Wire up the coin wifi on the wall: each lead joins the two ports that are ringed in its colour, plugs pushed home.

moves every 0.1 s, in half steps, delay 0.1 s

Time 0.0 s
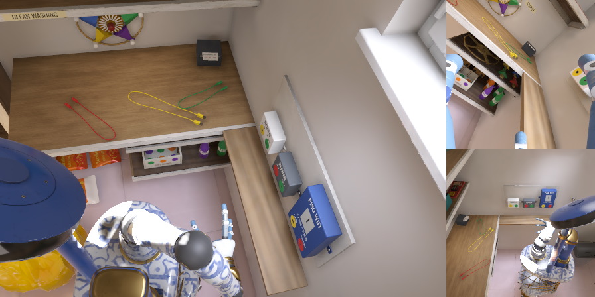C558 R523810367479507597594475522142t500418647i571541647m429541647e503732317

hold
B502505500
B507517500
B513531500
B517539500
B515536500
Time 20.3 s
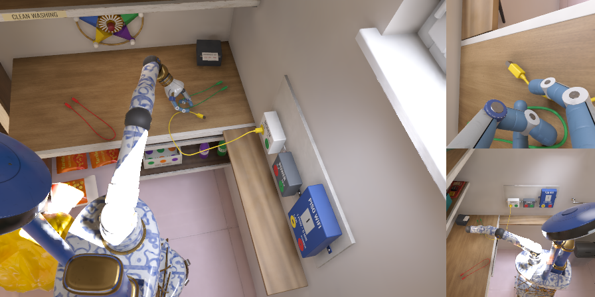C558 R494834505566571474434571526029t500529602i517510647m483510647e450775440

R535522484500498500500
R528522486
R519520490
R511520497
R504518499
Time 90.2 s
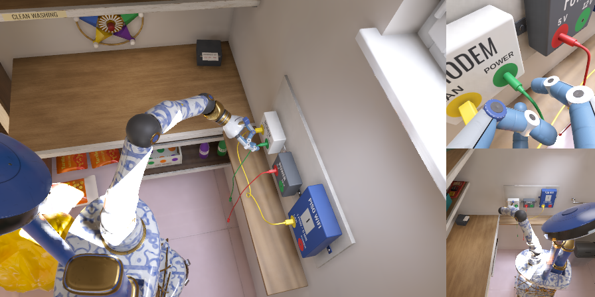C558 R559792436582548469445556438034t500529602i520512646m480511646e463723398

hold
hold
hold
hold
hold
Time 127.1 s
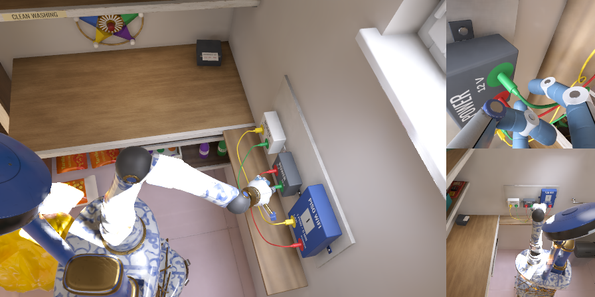C558 R569793391556566550420558512029t500528602i517509646m483510646e462714364

Re500500484
hold
R500498498t500493513i496499500m503498500e498500481
R488484491t500459540i501501500m498501500e481496483
R471466474t500448540i507504500m493504500e458490486
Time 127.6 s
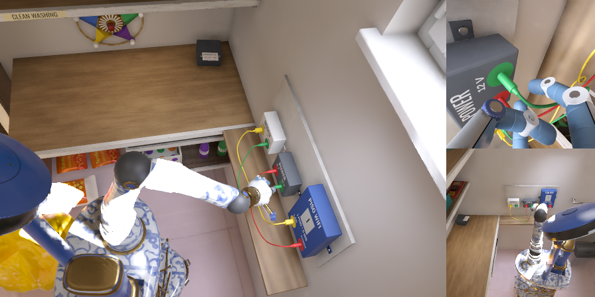C558 R569793391555566551420558512028t500527605i517509646m484509646e462713360

R444452468t500456526i513507500m487507500
R425448463t500466509i515509500m485509500
R409452467t500475503i516510500m484510500
R398456473t500477501i516510500m484510500
R396464481t500481500i516509500m483510500
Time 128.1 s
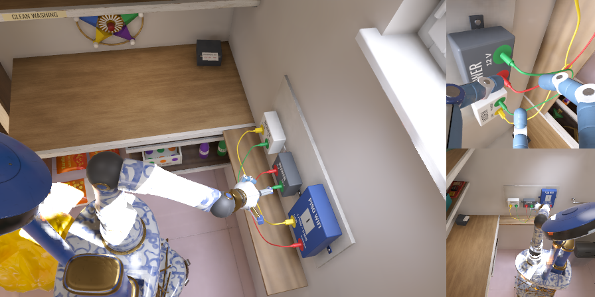C558 R554782383556566550420559512056t500465647i531518646m469518647e443711358

R395468485t500482500i517509500m483509500
R410474488t500482500i517509500m483509500
R434482492t500482500i516510500m484509500e433518514
R464490495t500482500i516509500m484509500
Rt500486500i515509500m485509500
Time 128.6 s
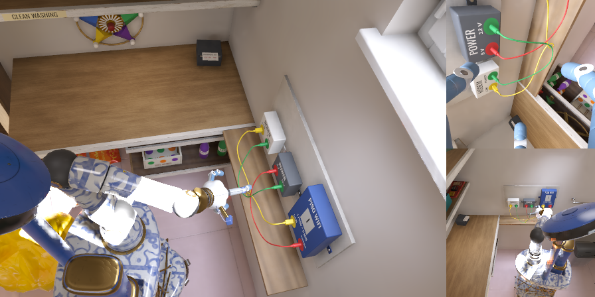C558 R531774379556566550420559513114t500434647i556532647m444532647e417715360

Rt500489499
hold
Rt500498500
hold
R500500500
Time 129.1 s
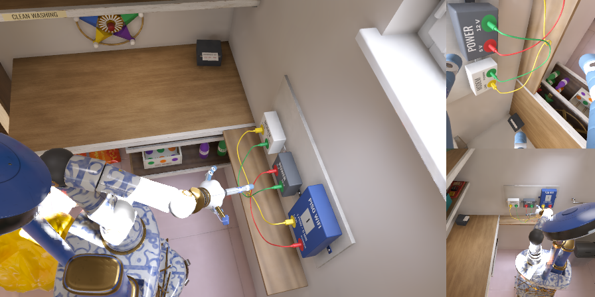C558 R529774379556566550420558512142t500418646i571541647m429541647e415715361

hold
hold
hold
hold
hold
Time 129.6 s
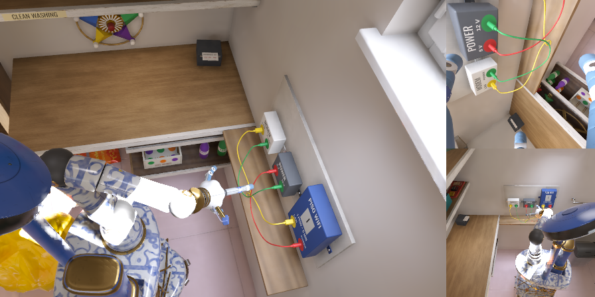C558 R529774379556566550420558512142t500418647i571541647m429541647e415715361

hold
hold
hold
hold
hold
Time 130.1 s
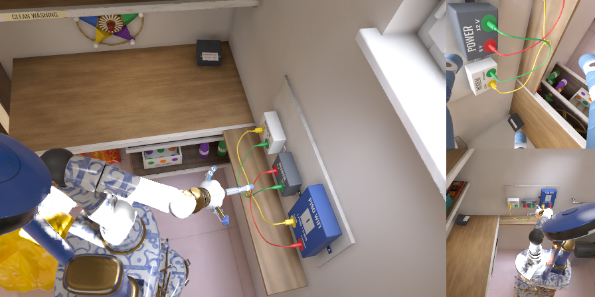C558 R529774379556566550420558512142t500418647i571541647m429541647e415715361

done
